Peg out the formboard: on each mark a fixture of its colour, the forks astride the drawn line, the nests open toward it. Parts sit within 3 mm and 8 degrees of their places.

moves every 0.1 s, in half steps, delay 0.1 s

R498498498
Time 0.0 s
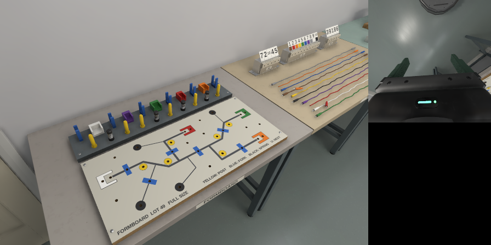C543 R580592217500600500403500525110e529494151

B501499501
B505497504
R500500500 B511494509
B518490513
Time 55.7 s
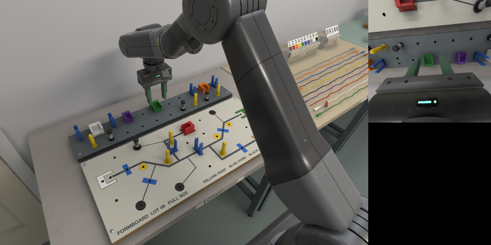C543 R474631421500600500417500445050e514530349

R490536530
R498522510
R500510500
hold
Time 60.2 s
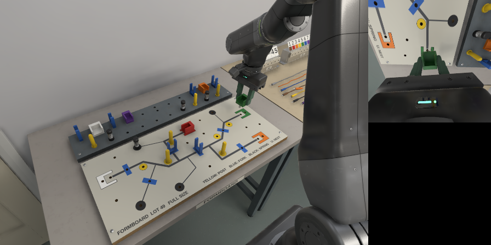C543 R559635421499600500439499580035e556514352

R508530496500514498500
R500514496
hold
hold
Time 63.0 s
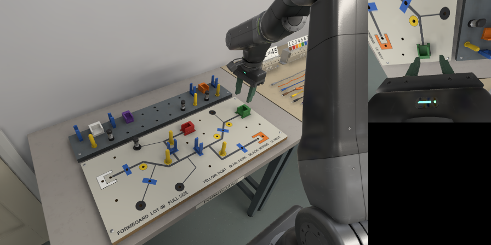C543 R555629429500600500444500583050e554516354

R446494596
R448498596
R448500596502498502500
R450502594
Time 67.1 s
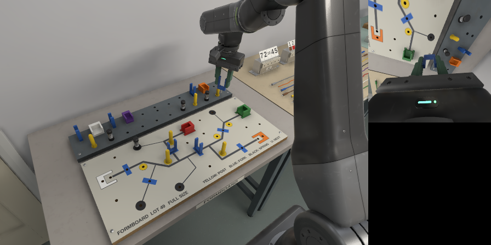C543 R536618422500600501413499548031e547510344

R504516392498472500500
R502532400498474500500
R502548412500474500500
R502560436500478500500
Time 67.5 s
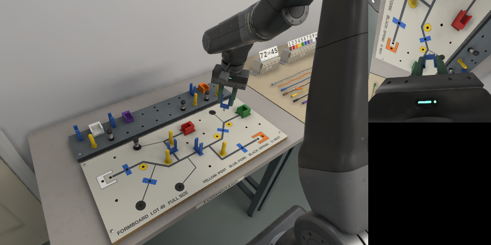C543 R537625401500600500405500530031e548503334

R502562462500482500500
R500548484500488500500
R500530494500492500500
R500512498
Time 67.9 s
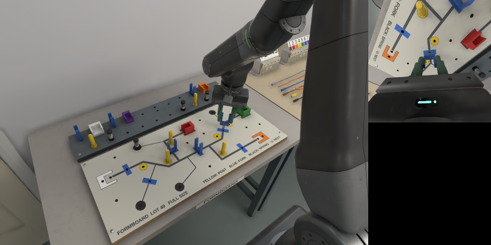C543 R537636396500600500402500520031e545506337

hold
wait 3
R502498500
hold
hold
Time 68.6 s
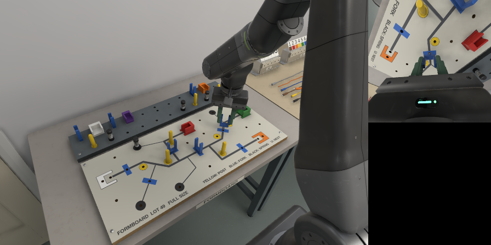C543 R537636396500600500402500520031e545506337

hold
R500504498
R500512498
R500518498
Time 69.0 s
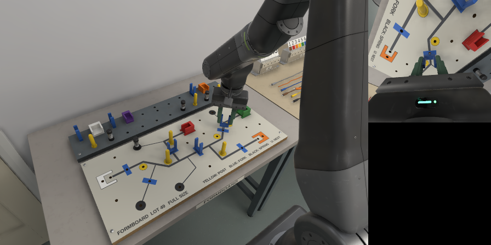C543 R537638396500600500402500520031e545507338

R500518498
R500518498
R500518498
hold
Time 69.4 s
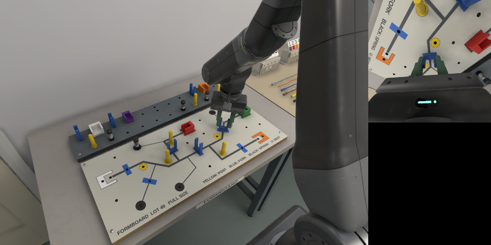C543 R537642396500600500402500520031e543509341

hold
hold
R500500498500500500515
hold
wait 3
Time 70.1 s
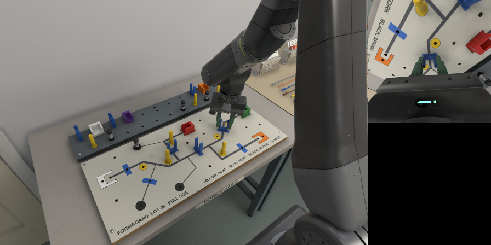C543 R537642396500600500402500520037e543509341

hold
R502486498
R502464498
R498440506500496500500
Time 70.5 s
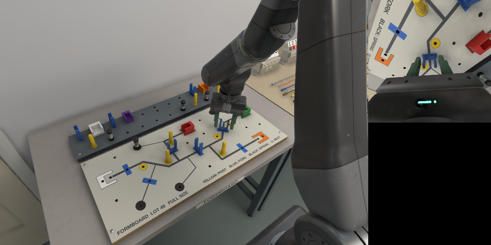C543 R537640396500600500402500520046e544507339

R494420522500488500500
R488428552500478500500
R482460584500470500500
R476490606500464500500
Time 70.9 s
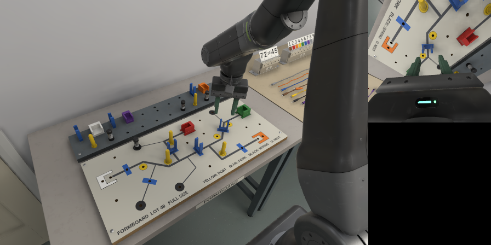C543 R535626404500600500400500508046e546506338

R472498612500462500500
R474500612500464500500
R476500610502464500500
R476504610502464500500
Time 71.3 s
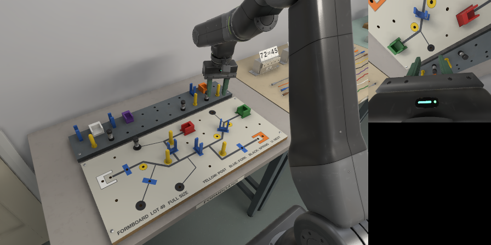C543 R530626428500600499402500481046e542518353

R474508610502464500500
R474522602502464500500
R476538592502466500500
R484544568502472500500
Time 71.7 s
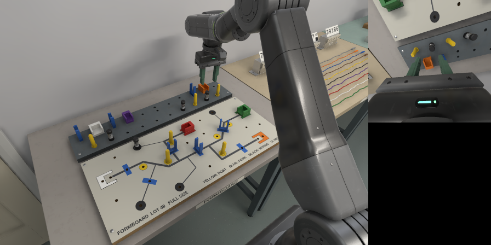C543 R524629451500600500411500455046e537537369

R492542536502480502500
R498526512502490502500
hold
hold
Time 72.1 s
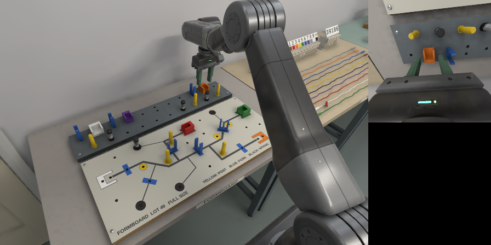C543 R523637459500600500417500445046e536544373

R498498498500500500500
hold
hold
R502518496
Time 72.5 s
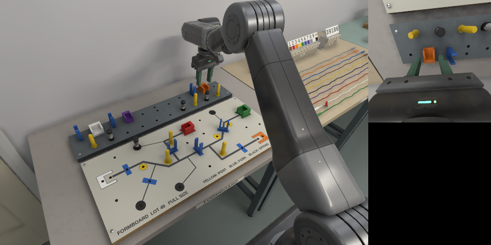C543 R522637459500600500417500445046e536544373

R502538496
R502538498
R500524500
R500510498
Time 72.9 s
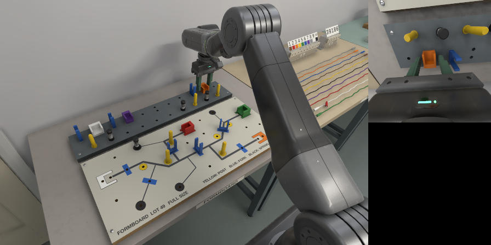C543 R523644459500600500417500445046e536547375

hold
hold
R500498498500500500460
R500498498500500500460
R500498498500500500460
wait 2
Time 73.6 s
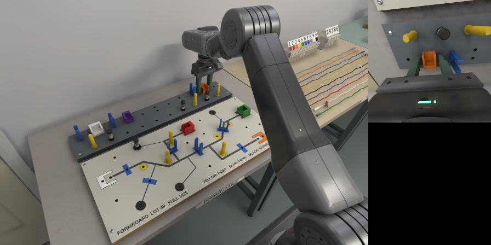C543 R523645459500600500417500445036e536548375

R500498498502500500490
R500494498502500500490
R500478496500500500490
R502456496500502500500
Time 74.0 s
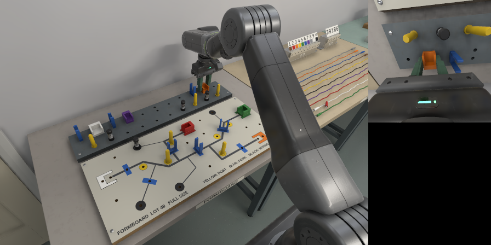C543 R523644459500600500417500445031e536547375

R506436488500514500500
R514430476500528500500
R526436460500536500500
R536452446500538500500
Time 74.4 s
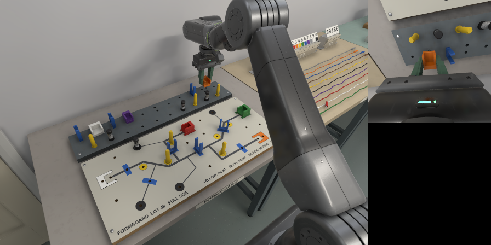C543 R525632456500600500410500457031e539536369

R540468436500538500500
R542478430498538498500
R544486430498538498500
R546490430500538500500
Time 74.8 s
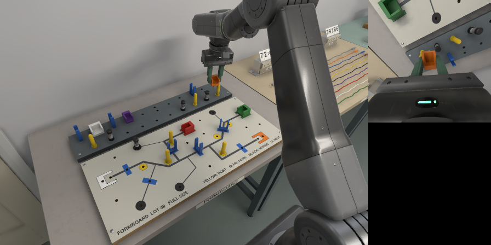C543 R534625442500600500401500484031e544523359

R548494428500538500500
R546496428500538500500
R544500430500538500500
R546498430500538500500
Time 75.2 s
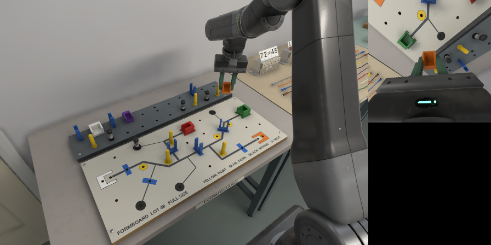C543 R543625427500600501401500512031e550513349

R546498428498538500500
R546498428498538500500
R546500430500538500500
R546502430500538500500
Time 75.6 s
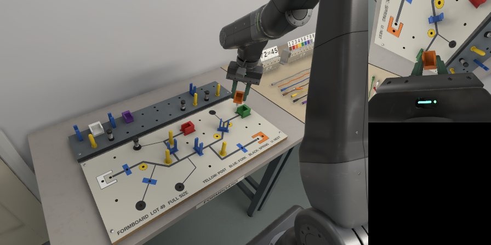C543 R554625413500600500408500540031e555506340

R544506430500536500500
R544510430500536498500
R544518432500538498500
R542526436500538500500
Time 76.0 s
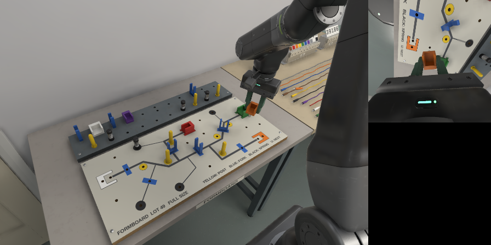C543 R563627398500600500423500563031e559501333

R534540448498536500500
R524550462498532500500
R512546480500524500500
R504530492502514500500
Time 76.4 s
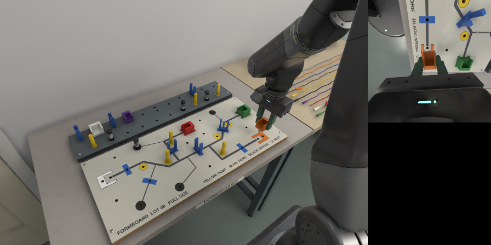C543 R570636388500600500441500581031e561503336

R500514496
hold
R498498500500500500500
hold
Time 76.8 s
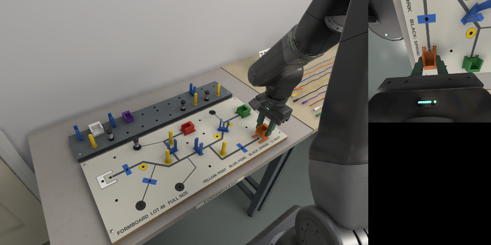C543 R570639388500600500444500583031e561503337

R500500498
R500504498
R498510498
R498516498
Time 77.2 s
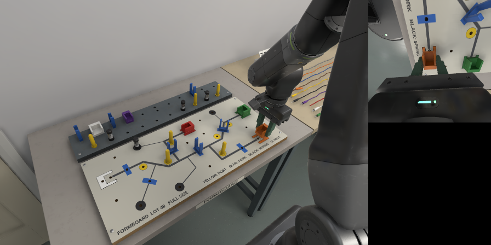C543 R570640388500600500445500583031e560504338

R500520498
R500520498
R500516498
R500508498
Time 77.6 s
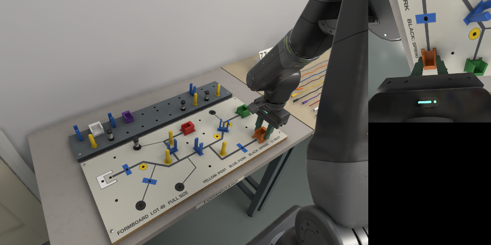C543 R570644388500600500445500583031e560506342

R500502498
hold
hold
R500500498500500500515
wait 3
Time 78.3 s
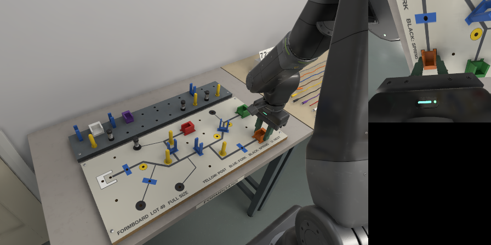C543 R570645388500600500444500583031e560506342

hold
hold
R500490498
R500472498
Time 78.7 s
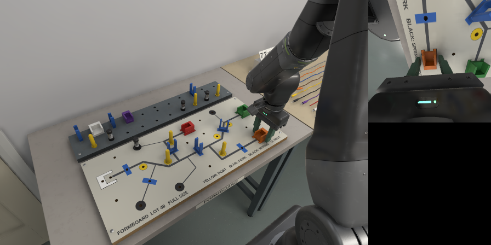C543 R570645388500600500444500583046e560506342

R498446502
R494422506
R484426528500500500484
R468454560
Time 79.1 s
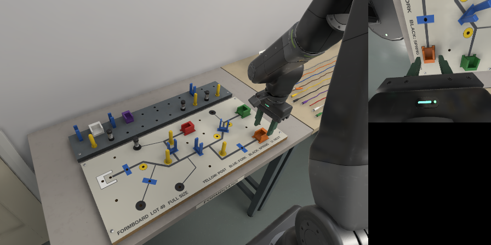C543 R569632389500600500445499583046e561501332

R456480584
R450492592
R450496592
R452498592
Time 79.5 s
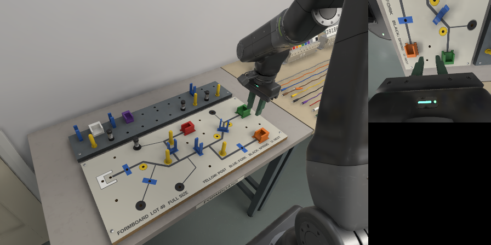C543 R560628407500600500444500583030e556506342

R452498590
R452500590
R454500590
R452500590
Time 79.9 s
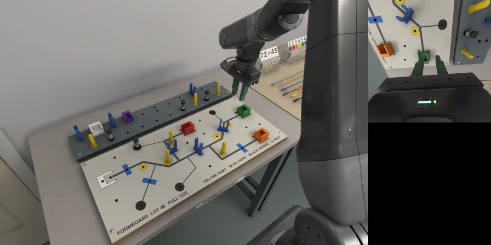C543 R549628427500600500445500583030e551516354

R454500586
R458504580
R466506564
R476506542
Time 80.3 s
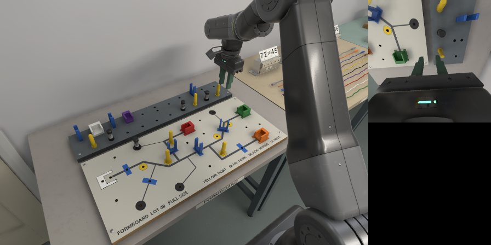C543 R540629445500600500445500583030e546528364

R488504522
hold
hold
R500498498
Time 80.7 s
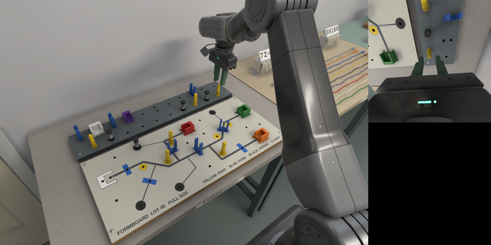C543 R538630450500600500445500583030e545531366

hold
R500514498
R500542496
R500554498
